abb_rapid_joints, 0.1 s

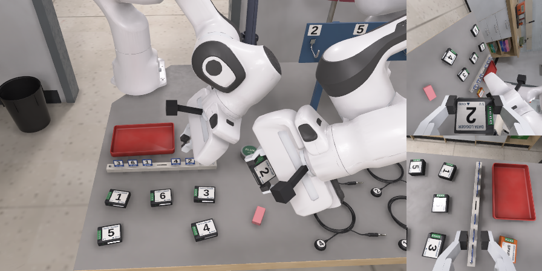R joints -13 28 53 136 -59 72 -17, 422 -162 95, 10 -64 -76, -98 -19 2, 18. L joints -38 57 69 121 5 22 -199, 580 -4 178, -10 -81 -58, -41 -50 76, 50. Camera 1012 -84 690, -72 -5 -69, -6 100 0
T_ROB_R: MoveAbsJ [-12.7,27.6,53.3,135.7,-58.6,72.3,-17.0], vmax, fine, tool0;
T_ROB_R: g_MoveTo 18.1;
T_ROB_L: MoveAbsJ [-37.7,57.4,69.0,121.3,5.2,21.6,-199.3], vmax, fine, tool0;
T_ROB_L: g_MoveTo 49.5;

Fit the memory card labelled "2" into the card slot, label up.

T_ROB_R: MoveAbsJ [-7.1,33.0,49.4,131.6,-59.3,76.7,-11.2], vmax, fine, tool0;
T_ROB_L: MoveAbsJ [-37.7,57.6,69.0,121.2,5.2,21.7,-199.3], vmax, fine, tool0;
T_ROB_L: g_MoveTo 39.5;
